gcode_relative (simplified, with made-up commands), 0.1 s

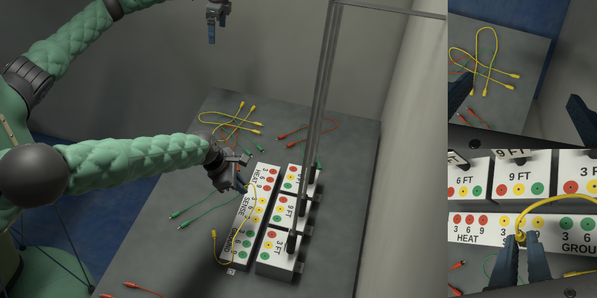R 796 153 172, 47 29 -84, 26 -95 -18, 11. L 539 720 302, 0 0 -100, 0 100 0, 110. Base. Camera 1032 -835 1249, -21 71 -68, 95 30 1

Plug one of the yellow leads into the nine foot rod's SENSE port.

T1 G91 G1 X9.1 Y7.4 Z-4.3 A-1.6 B-3.5 C0.7 S0.0
